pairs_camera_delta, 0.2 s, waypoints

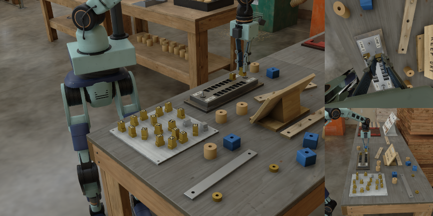R 325 -171 1551, 7 88 47, 63 33 -70, 19. Base. Camera 704, -7 -88 -47

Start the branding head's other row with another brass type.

position x=+6 y=+17 z=+9 rotation rx=+0.4 ry=+1.5 rz=+0.0 grip=-8 | base forward=+0 left=+0 turn_left=+0.0
